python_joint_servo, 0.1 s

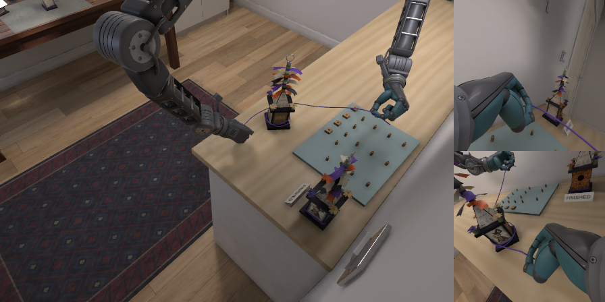R joints 34 73 -118 106 -128 -21 -130, 139 -225 844, -37 68 -64, 93 28 -24, 0, tips 18 39 106, 20 49 107, 7 45 63, -11 43 56. L joints 66 37 -119 87 -113 -30 -132, 482 2 979, -10 -82 -56, -85 37 -39, 0, tips 17 -39 106, 20 -48 107, 7 -45 63, -10 -43 56. Torso joints 537. Base. Camera 605 -774 1612, -44 44 -79, 70 72 1
right.servo_j([0.592, 1.268, -2.059, 1.847, -2.235, -0.366, -2.266])
right.gripper.move(0.000)
right.move_thumb(0.018, 0.039, 0.106)
right.move_index(0.020, 0.049, 0.107)
right.move_middle(0.007, 0.045, 0.063)
right.move_ring(-0.011, 0.043, 0.056)
left.servo_j([1.145, 0.644, -2.069, 1.514, -1.965, -0.518, -2.304])
left.gripper.move(0.000)
left.move_thumb(0.017, -0.039, 0.106)
left.move_index(0.020, -0.048, 0.107)
left.move_middle(0.007, -0.045, 0.063)
left.move_ring(-0.010, -0.043, 0.056)
torso.move(0.537)
base.move(0.000, 0.000, 0.000)

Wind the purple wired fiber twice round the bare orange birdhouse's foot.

right.servo_j([0.612, 1.263, -2.079, 1.842, -2.260, -0.365, -2.223])
right.move_thumb(0.019, 0.047, 0.102)
right.move_index(0.022, 0.041, 0.101)
left.servo_j([1.093, 0.545, -2.038, 1.424, -1.919, -0.553, -2.387])
left.move_thumb(0.018, -0.048, 0.102)
left.move_index(0.021, -0.041, 0.102)
